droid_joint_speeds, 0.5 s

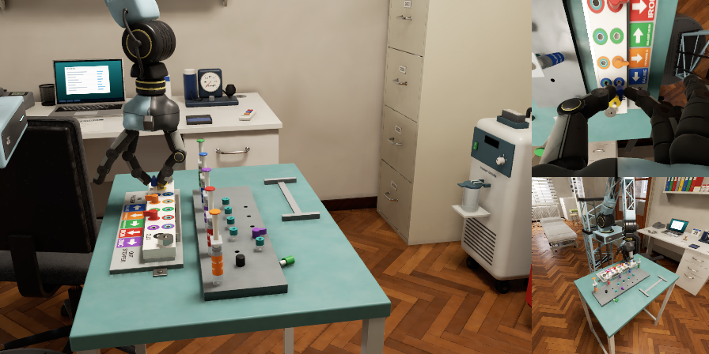R joints -4 21 -22 137 17 27 159, 458 -115 82, -5 1 -100, -98 20 5, 11, tips 0 -19 176, 30 108 169, 0 16 178, -30 109 169. Torso joints 522. Camera 395 -1228 466, 25 91 -34, 96 -27 -1

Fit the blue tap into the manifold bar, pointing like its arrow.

[0.03, 0.04, 0.01, -0.02, 0.04, 0.02, 0.01, 1.00, 0.000, 0.000, 0.000, 0.000, 0.000, 0.000, 0.000, 0.000, 0.000, 0.000, 0.000, 0.000, 0.000]
